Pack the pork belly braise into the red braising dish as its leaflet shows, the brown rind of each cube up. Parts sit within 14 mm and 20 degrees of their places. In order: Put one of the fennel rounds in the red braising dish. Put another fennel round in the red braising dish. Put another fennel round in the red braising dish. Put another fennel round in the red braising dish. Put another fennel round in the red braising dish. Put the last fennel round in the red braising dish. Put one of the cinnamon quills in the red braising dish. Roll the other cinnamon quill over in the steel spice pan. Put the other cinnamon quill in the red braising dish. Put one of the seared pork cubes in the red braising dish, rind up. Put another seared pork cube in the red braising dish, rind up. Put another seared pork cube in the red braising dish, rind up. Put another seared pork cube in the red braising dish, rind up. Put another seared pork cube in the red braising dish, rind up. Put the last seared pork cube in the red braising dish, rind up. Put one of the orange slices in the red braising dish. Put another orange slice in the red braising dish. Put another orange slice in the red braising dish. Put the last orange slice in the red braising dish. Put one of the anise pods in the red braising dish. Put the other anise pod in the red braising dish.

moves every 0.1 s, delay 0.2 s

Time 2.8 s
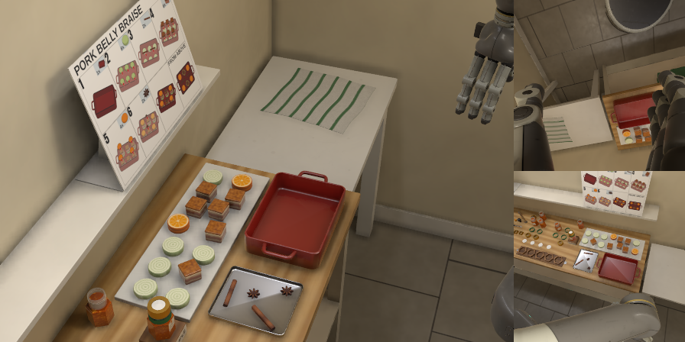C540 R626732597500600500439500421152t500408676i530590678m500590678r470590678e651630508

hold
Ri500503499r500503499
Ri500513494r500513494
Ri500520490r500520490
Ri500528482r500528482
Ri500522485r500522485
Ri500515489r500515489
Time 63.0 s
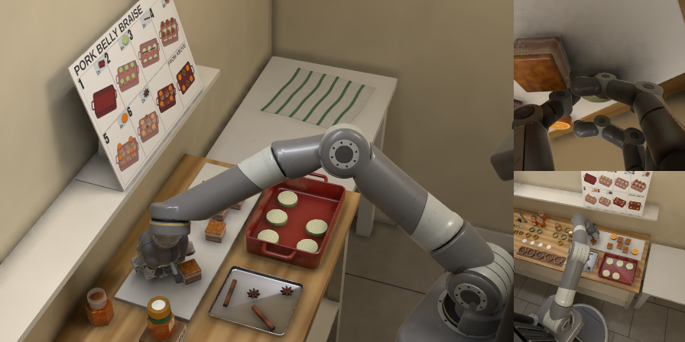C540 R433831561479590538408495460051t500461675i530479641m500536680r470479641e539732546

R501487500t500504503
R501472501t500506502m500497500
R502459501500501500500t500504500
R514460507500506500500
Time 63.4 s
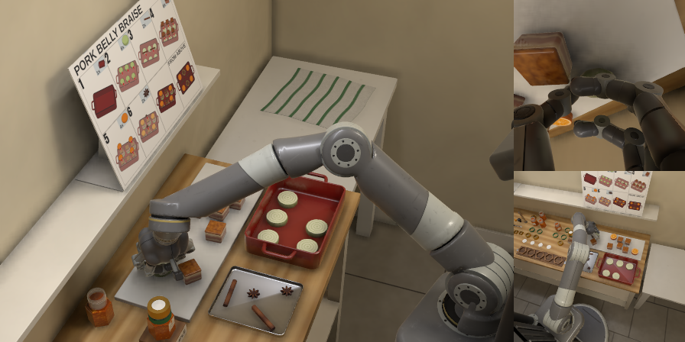C540 R434828561479590538408495461048t500461677i530479641m500532680r470479641e539731545

R531471516500512500500t500500499
R544484524500516499500e526478505
R549494527500519499500e525481506
R550500527500522499500e522484504
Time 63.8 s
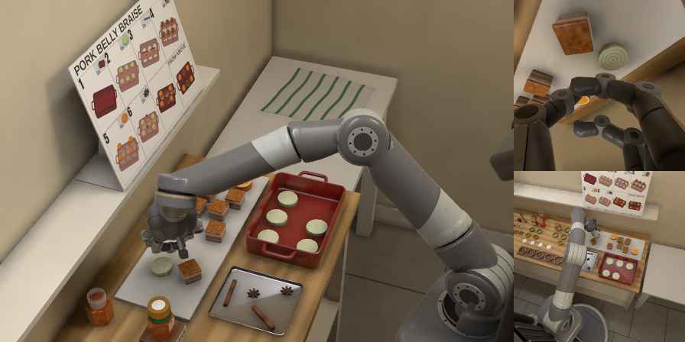C540 R443813565483590540404495472044t500463676i530479641m500531680r470479641e547722544

R550501527500523498500
R551501527499524498500
R551500528499525499500
R551500528500527499500
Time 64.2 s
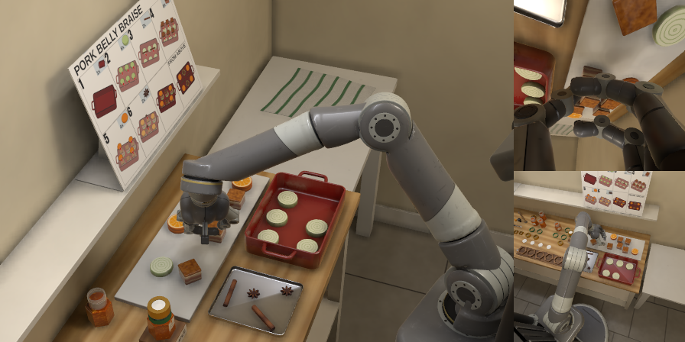C540 R465812577498590543400496504044t500463676i530479641m500531680r470479641e557714546

R550501528500527498500e515494506
R550501528499526498500
R551501529499526499500
R551500528499526499500
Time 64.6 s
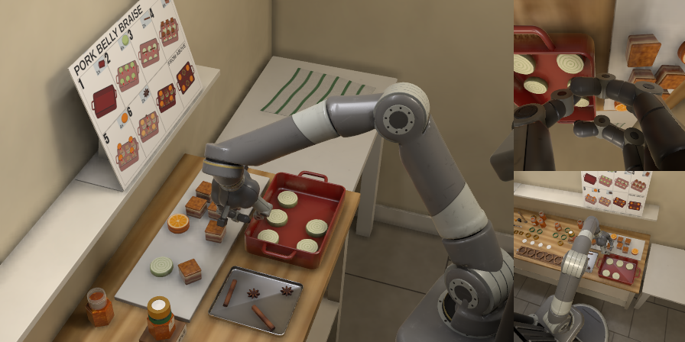C540 R488812589515591540409496542045t500463676i530479641m500531680r470479641e565709547

R551501527499525498500
R550501528499523499500
R551501528499522499500e518497509
R549503527499520499500e517499511
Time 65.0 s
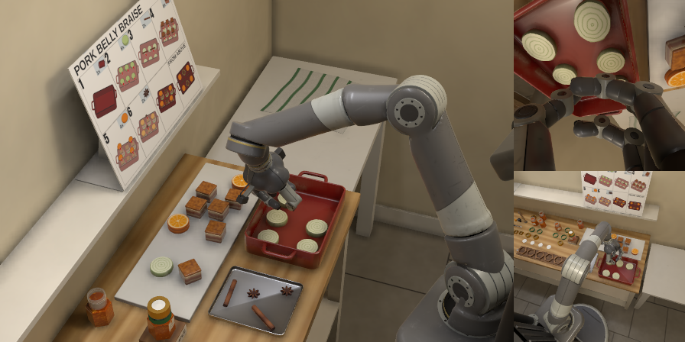C540 R511813601529591530431498573044t500463676i530479641m500531680r470479641e573707549

R545507525500517499500
R537509520500513499500
R526508515500508500500
R515506509500505500500
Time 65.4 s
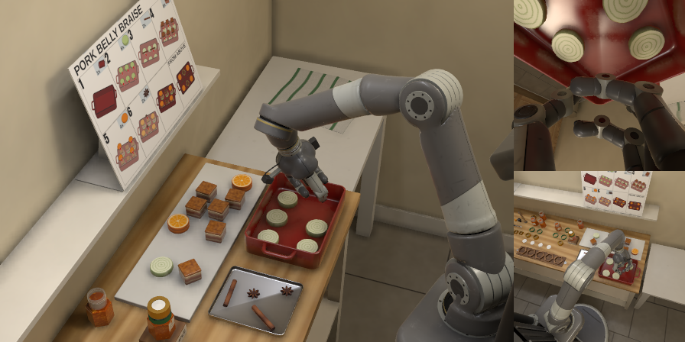C540 R532815612537591520455499589044t500463676i530479641m500531680r470479641e580706552

hold
R501500500
hold
R500500500
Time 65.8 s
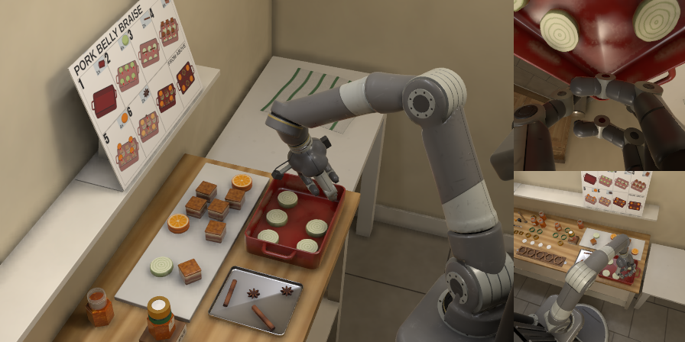C540 R537817615538591517461499592045t500463676i530479641m500531680r470479641e582706554

R495497498500498500500
R489492494500496500500
R478491488500493500500
R466495481500489501500
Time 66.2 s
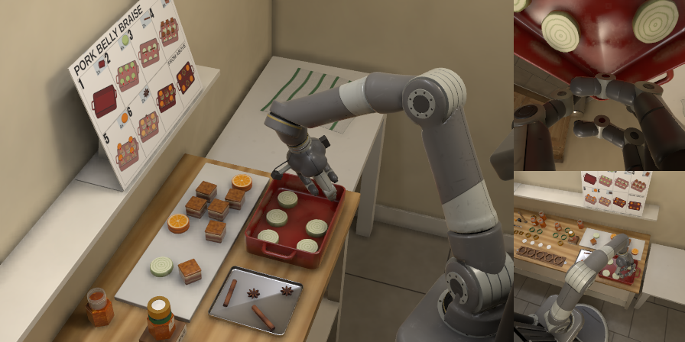C540 R536816614537591518459499591045t500463676i530479641m500531680r470479641e582706554

R458499476499485501500
R454500474499483501500e486504498
R452500474499481502500e486505498
R452501474499479502500e486505497
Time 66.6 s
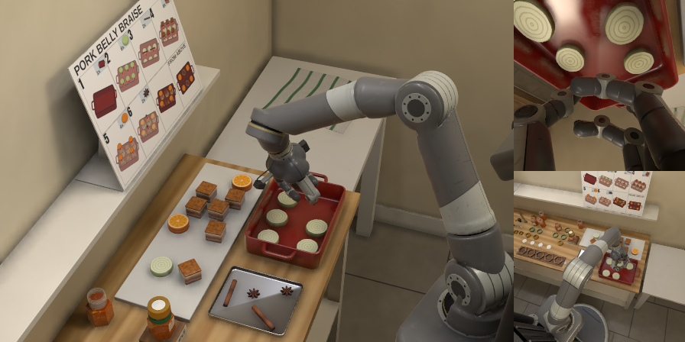C540 R520814606532592524442499582044t500463676i530479641m500531680r470479641e578706551

R452500473499478502500
R452500473499478502500
R452501474498477502500
R452500475498477502500
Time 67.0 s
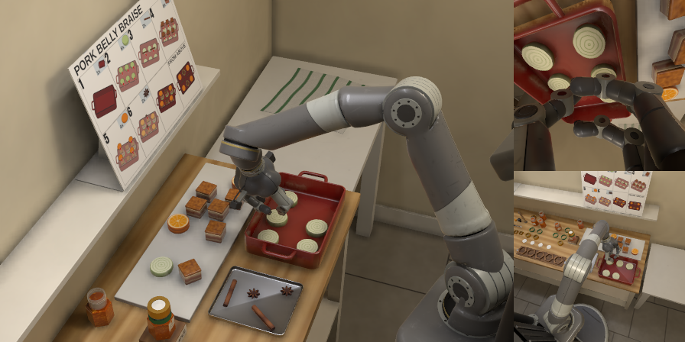C540 R498814594521593531420499559045t500463676i530479641m500531680r470479641e571708550

R452500474498477503500
R452500474498477502500e484511502
R453501474498477502500
R453501475498478502500
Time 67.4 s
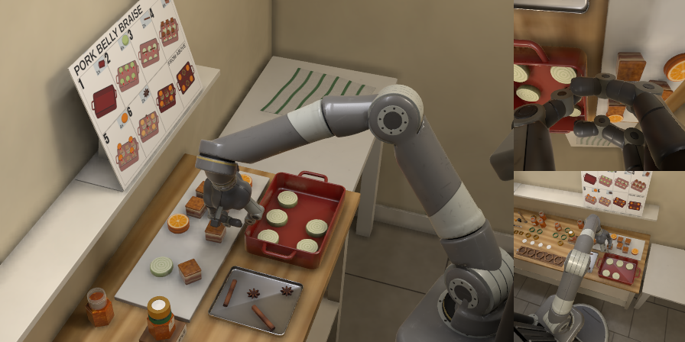C540 R477814583508594533404498528044t500463676i530479641m500531680r470479641e563712549

R452500474498479501500
R452500475498481501500
R454501476498483501500
R457501478499485501500
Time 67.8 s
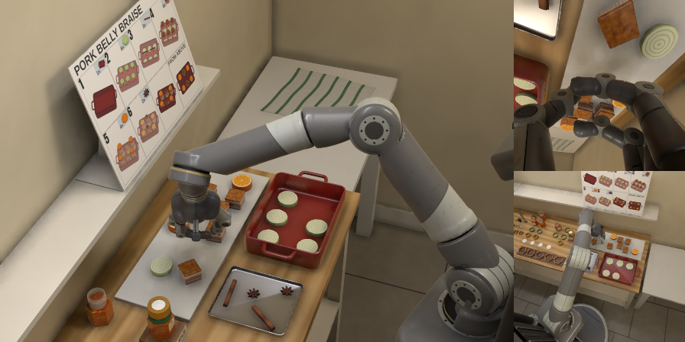C540 R455814572497595531400498496044t500463676i530479641m500531680r470479641e553719549

R465500482499489502500e480519496
R475500487499493501500
R486500493499496501500
R494500497500498501500
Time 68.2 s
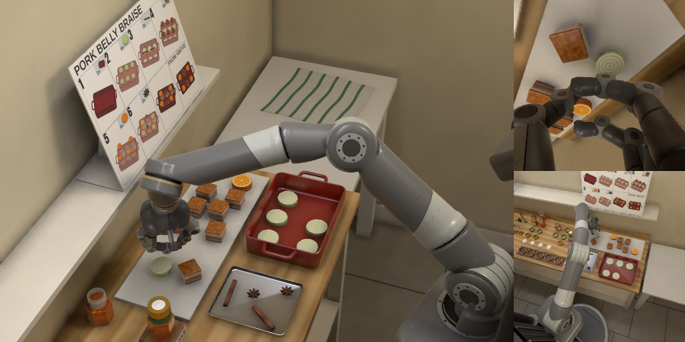C540 R438815563490596527403497476044t500463676i530479641m500531680r470479641e542728546

hold
hold
Rt500496500m500502499
Rt500490500m500504499
